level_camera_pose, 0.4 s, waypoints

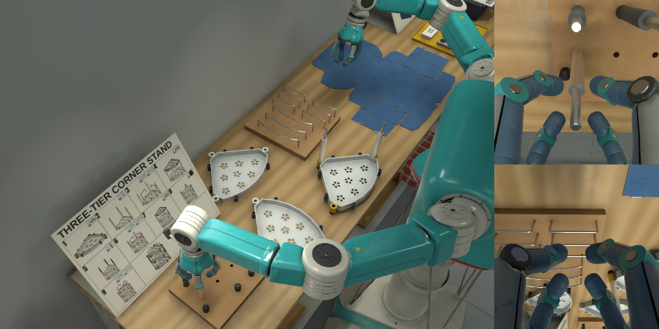R 321 1069 1327, -18 95 -25, 18 -22 -96, 25, tips 0 -19 123, 19 0 123, 0 19 123, -19 0 123. L -121 1116 563, 0 100 -2, -11 2 99, 34, tips 0 24 123, 24 0 123, 0 -24 123, -24 0 123. Camera 1268, 0 77 63, 100 0 0
R580767582482595475518478404025t500500500i500500500m500500500r500500500 L470779391500600498489502599034t500500500i500500500m500500500r500500500

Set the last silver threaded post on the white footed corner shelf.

L470789391500600498489502599034t500499500m500501500
